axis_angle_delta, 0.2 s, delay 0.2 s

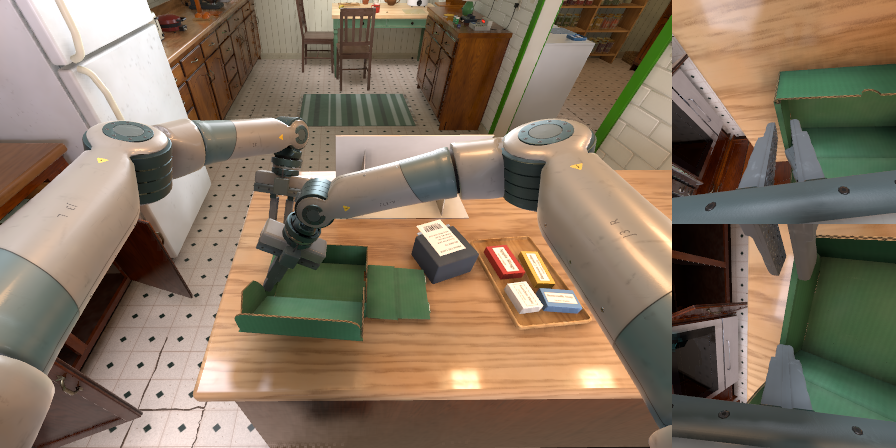R 521 182 83, -8 46 -88, 0 -89 -46, 0. L 631 181 106, -53 11 -84, -2 -99 -12, 19. Base. Camera 133 4 661, 71 5 -70, 7 -100 0

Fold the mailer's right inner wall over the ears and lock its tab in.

right position: 0.0 -0.3 -2.3; rotation: -0.93 0.37 -0.03 2.5; gripper: 0.0
left position: 0.2 0.2 -0.3; rotation: -0.19 0.98 -0.07 0.1
base: 0.0 0.0 0.0
